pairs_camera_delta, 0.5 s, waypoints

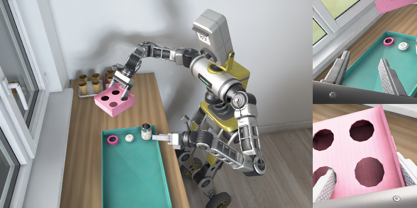R -219 -47 1467, -48 87 12, -70 -46 54, 93. L 10 143 1190, -87 0 50, 50 4 87, 50. Base. Camera 1147, 0 -76 -65

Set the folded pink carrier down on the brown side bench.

R: position x=-86 y=-26 z=+95 rotation rx=-0.4 ry=-0.7 rz=+0.1 grip=-5 | L: position x=-15 y=+65 z=-19 rotation rx=+25.3 ry=-4.0 rz=-32.7 grip=+10 | base forward=+0 left=+0 turn_left=+0.0
